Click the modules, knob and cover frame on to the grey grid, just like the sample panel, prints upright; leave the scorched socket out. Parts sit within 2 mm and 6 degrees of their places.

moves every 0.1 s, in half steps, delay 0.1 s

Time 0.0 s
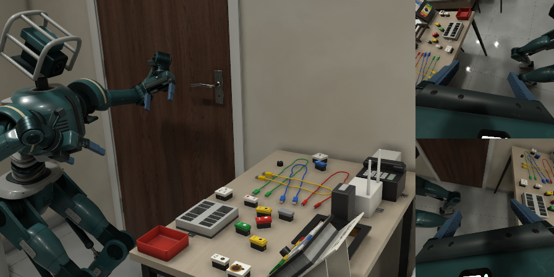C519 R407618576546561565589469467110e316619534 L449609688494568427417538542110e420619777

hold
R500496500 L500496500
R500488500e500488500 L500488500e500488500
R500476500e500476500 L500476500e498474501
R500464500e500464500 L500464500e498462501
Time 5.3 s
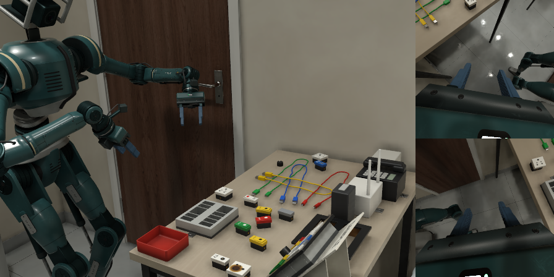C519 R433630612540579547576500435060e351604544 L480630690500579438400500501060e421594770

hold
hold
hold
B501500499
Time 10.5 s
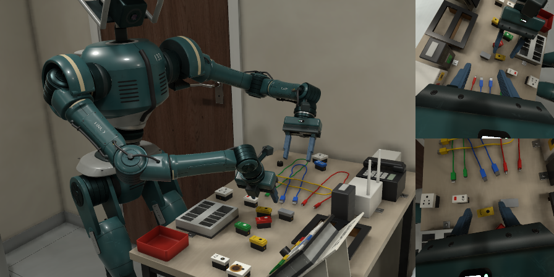C519 R538657569529580553587500451060e448609531 L564630581473579444410500543060e545593679

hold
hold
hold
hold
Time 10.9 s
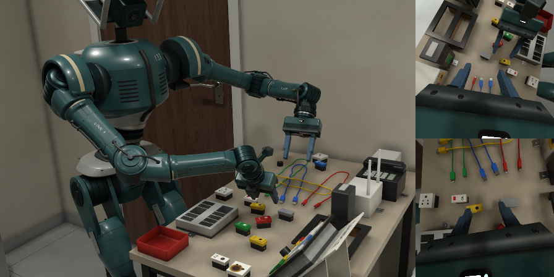C519 R538657569529580552587500451060e448609531 L564630581473579444410500543060e545594679

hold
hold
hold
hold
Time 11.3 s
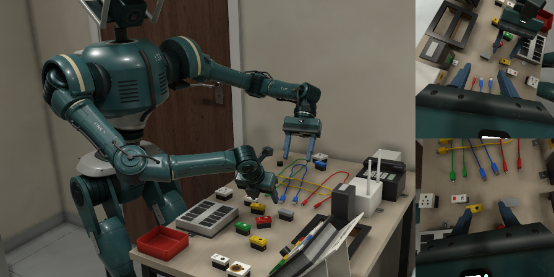C519 R538657569529580552587500451060e448609531 L564630581473579444410500543060e545594679

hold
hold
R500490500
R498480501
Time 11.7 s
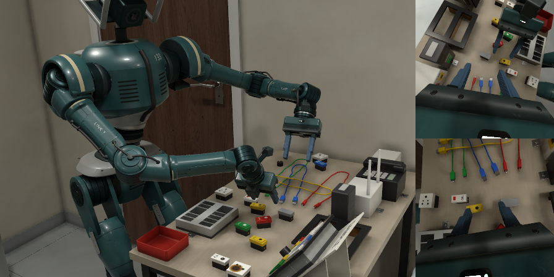C519 R538657569529580552587500451060e448609531 L564630581473579444410500543060e545594679

R495476506
R487482517
R479502533498502501500
R475520541
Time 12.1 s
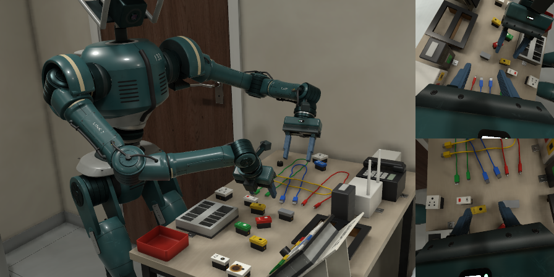C519 R536654573530580552587500450060e446609529 L564630581473579444410500543060e545594679

R483524530
R492518513
hold
hold
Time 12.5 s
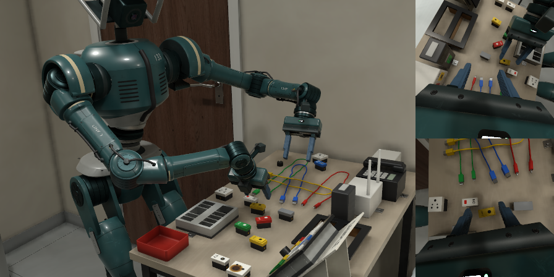C519 R534658577530580551587500450060e444612530 L564630581473579444410500543060e545594679

R500500500
hold
hold
R500506500
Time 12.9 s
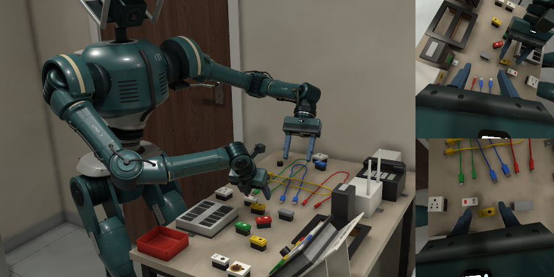C519 R534658577530580552587500450060e444612530 L564630581473579444410500543060e545594679

R500514500
R500528500
R502534499
R500530500
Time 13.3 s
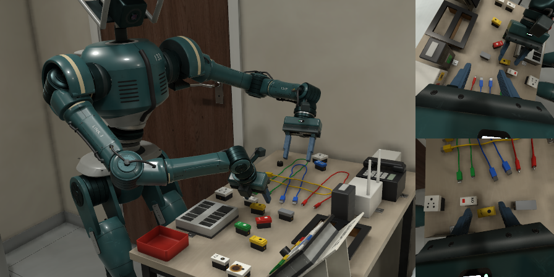C519 R534663576530580552587500450060e444613532 L564630581473579444410500543060e545594679

R500520500
R500510500
hold
hold
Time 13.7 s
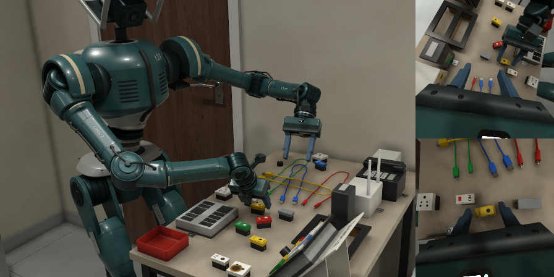C519 R534665576530580552587500450060e444614532 L564630581473579444410500543060e545594679

R500500500500500500460
R500500500500500500460
R500500500500500500460
R500500500500500500460
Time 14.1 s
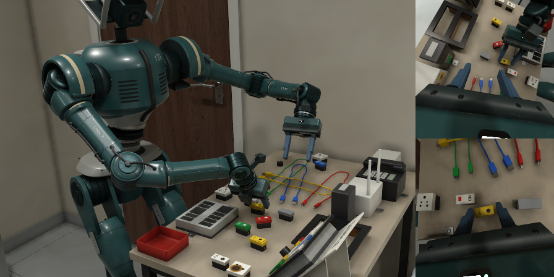C519 R534665577530580552587500450045e444614532 L564630581473579444410500543060e545594679

R500500500500500500490
R500500500500500500490
R500500500500500500490
hold
